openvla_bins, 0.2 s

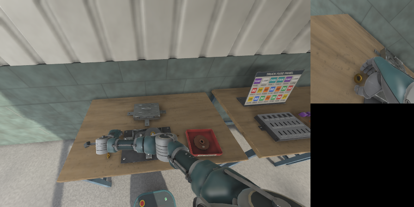R -283 259 739, 1 65 76, -8 -75 65, 48, tips 15 15 124, 21 78 125, 4 78 125, -12 79 122, -27 81 110. Base. Head -8 47. Camera 1568, 0 -68 -73

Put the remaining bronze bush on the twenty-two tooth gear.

129 133 135 128 128 128 103 128 132 128 128 124 128 128 124 128 128 124 128 128 126 128 128 128 128 128 128
